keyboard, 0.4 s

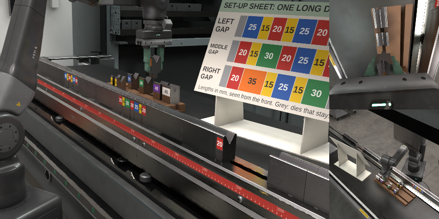R -30 214 1363, 0 100 0, -83 1 -55, 36. Base. Camera 339, 1 25 97, 100 -3 0

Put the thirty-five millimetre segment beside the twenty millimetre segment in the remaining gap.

> r4 x36
